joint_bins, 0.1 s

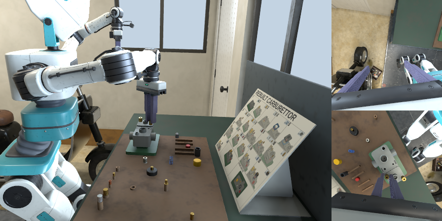R joints 105 32 -95 100 -77 90 -147, 447 -119 120, 0 0 -100, -57 82 0, 20. L joints 169 66 -136 98 -59 115 -153, 336 414 318, 0 0 -100, 0 -100 0, 128. Torso joints 299. Base. Camera 293 -1062 455, 21 93 -29, 98 -22 2

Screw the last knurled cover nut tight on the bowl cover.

128 128 128 128 128 128 128 0 128 128 128 128 128 128 128 255 128 128 128 128
